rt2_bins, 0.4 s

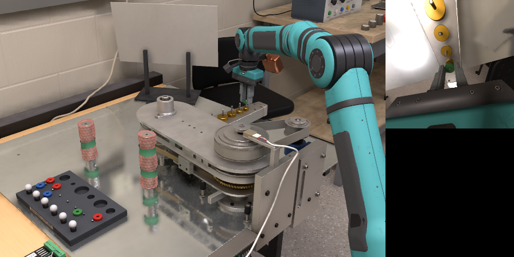R 74 -882 95, 0 0 -100, 43 -90 0, 23. Base. Camera 638 534 730, -22 -87 -45, -97 25 0

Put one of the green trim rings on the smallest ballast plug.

0 128 127 121 128 128 128 254 128 128 128
